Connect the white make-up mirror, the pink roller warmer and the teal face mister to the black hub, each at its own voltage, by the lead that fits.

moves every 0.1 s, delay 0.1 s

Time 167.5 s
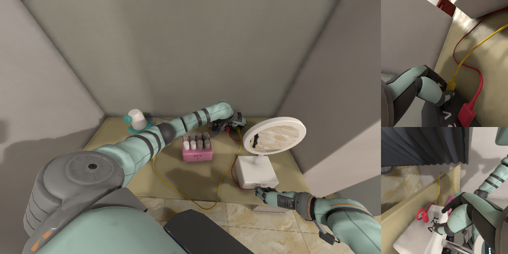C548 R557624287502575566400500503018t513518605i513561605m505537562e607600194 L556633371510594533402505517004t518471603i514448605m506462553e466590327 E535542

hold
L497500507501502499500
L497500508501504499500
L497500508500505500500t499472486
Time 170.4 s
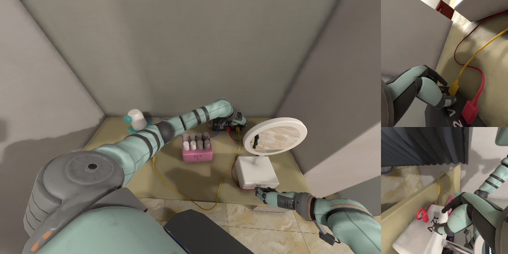C548 R557624286502576565400500503018t513518605i513561605m505537562e607600193 L556629369510594534402504519019t514482604i513439605m505463559e464588328 E535542

L501477491501491503500m500501503
L501482493501492502500
L500487495500494501500m500500501
L500493497500497501500
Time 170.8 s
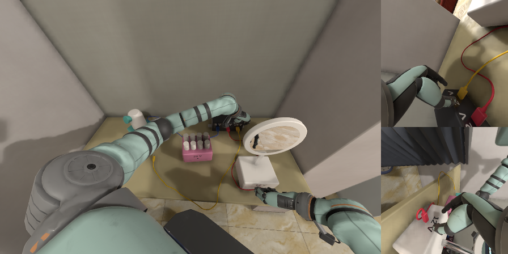C548 R557624286502576566400500503018t513518605i513561605m505537562e607600193 L556622367504593535400501508019t513482605i513439606m505464562e464586329 E535542

L499497499
hold
hold
L496500499498501500500t500498500i500503500
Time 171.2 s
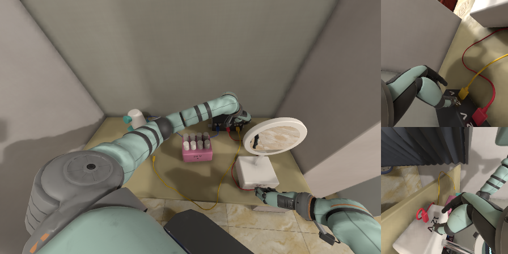C548 R557624286502576565400500503018t513518605i513561605m505537562e607600193 L556621366503594535400500507019t513482605i513439606m505464562e464586329 E535542

L492502499495502501500t500494499i500506499
L485504499492504502500t500498500i500502500
L479507499488506502500
L476508499486507502500
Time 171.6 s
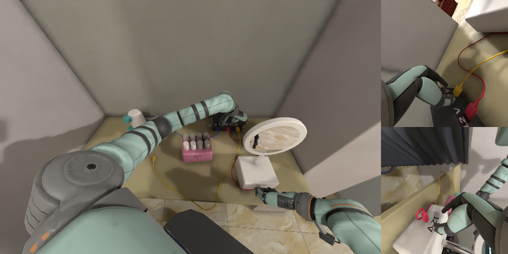C548 R557624286502576566400500503018t513518605i513561605m505537562e607600193 L550624366502597523401499513014t513479605i513442605m505464562e461585330 E535542

L477509498486507502500
L483514498489505501500
L490517499494502501500
L496514499498501501500
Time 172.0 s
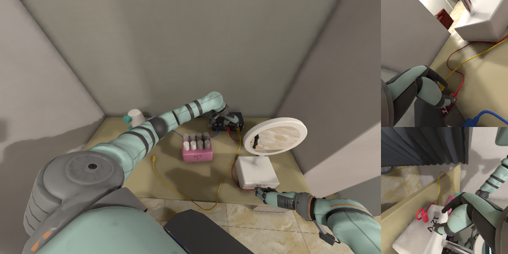C548 R557624286502576565400500503018t513518605i513561605m505537562e607600193 L543630365502600507402500520015t513480605i513441606m505464562e459587329 E535542

L499509499
L499505499
L499502499
hold
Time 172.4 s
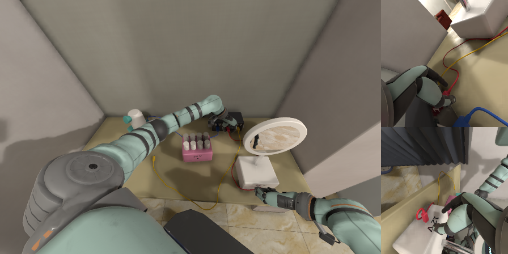C548 R557624286502576565400500503018t513518605i513561605m505537562e607600193 L543634365501600507402500521015t513480605i513441606m505464562e459588329 E535542

L499499499
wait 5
L500498499
hold
hold
L499498499
hold
Lt500495500i500506500
hold
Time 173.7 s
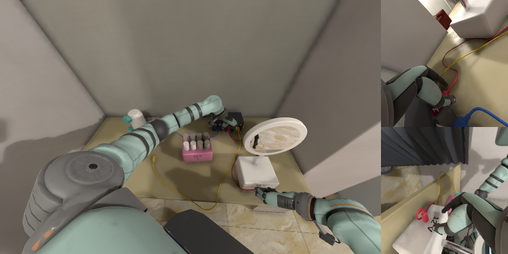C548 R557624286502576565400500503018t513518605i513561605m505537562e607600193 L543634365501600507402500520014t513479605i513443606m505464562e459588329 E535542

Lt500495500i500506500
Lt500495500i500506500
Lt500495500i500506500
Lt499500500i501507500
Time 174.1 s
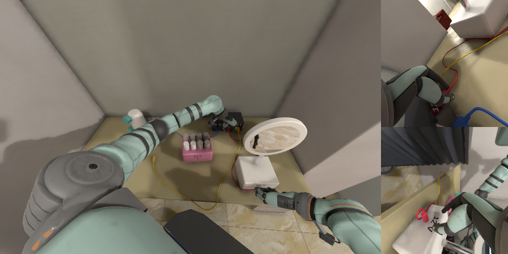C548 R557624286502576565400500503018t513518605i513561605m505537562e607600193 L543634365501600507402500520004t513474605i513450606m505464562e459588329 E535542

Li501507499
Lt500494498i501505498
Lt501485496i501510496m500500498
Lt502479493i503517492m500500497
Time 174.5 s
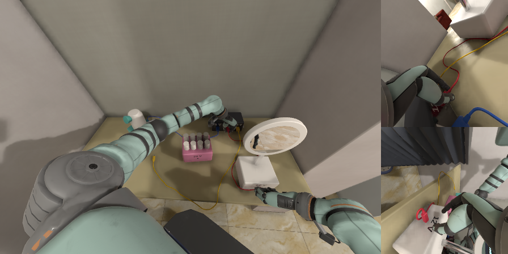C548 R557624286502576565400500503018t513518605i513561605m505537562e607600193 L543634365501600507402500520002t513473605i514454605m505463562e459588329 E535542

Lt501478492i503519491
Lt500484494i503515493m500500497
Lt499491497i501509496
Lt499490497m500500497
Lt500488496i502512495
Lt499491497i501509497m500500497
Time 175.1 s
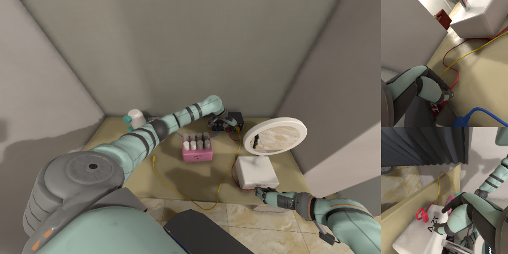C548 R557624286502576565400500503018t513518605i513561605m505537562e607600193 L543634365501600507402500520000t514469604i514455605m505463556e459588329 E535542

L500498500
L499498502m500500498
L499498504t499490497i502511496m500499498
L499498505t499487496i502513495
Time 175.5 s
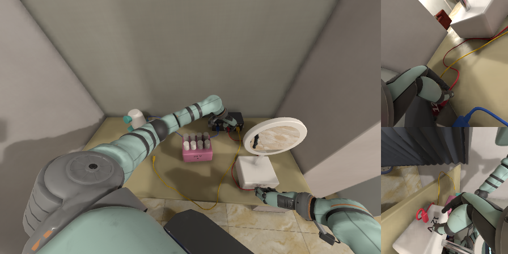C548 R557624286502575566400500503018t513518605i513561605m505537562e607600193 L543634365501600507402500521000t516469604i514455605m505463554e460588329 E535542

L499499506t499485495i503515494
L499499508t498483493i503517492
L499499510t498481492i504520491
L499498511t498479491i504522489
